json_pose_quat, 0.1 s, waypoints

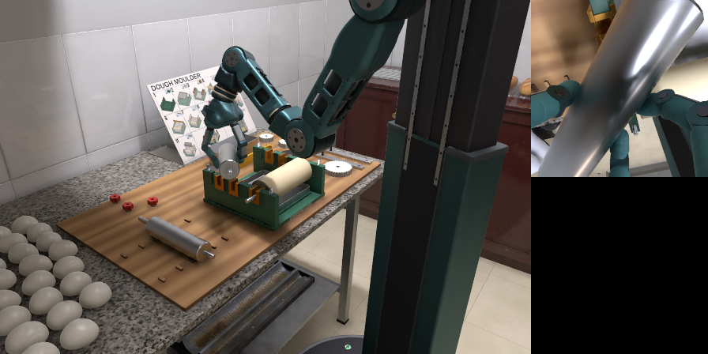R 225 -348 186, -13 22 -97, -92 33 20, 46, tips 0 -47 153, 20 12 149, -20 12 149. Base. Camera 639 608 644, -42 -79 -44, -88 47 -1
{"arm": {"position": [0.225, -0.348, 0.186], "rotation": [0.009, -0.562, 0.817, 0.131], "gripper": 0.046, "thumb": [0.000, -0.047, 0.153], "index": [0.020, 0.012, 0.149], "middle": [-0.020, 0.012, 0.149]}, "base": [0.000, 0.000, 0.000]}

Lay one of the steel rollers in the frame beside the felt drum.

{"arm": {"position": [0.166, -0.371, 0.182], "rotation": [-0.045, -0.358, 0.896, 0.257], "gripper": 0.030, "thumb": [0.000, -0.009, 0.140], "index": [-0.002, -0.001, 0.135], "middle": [0.001, -0.001, 0.136]}}
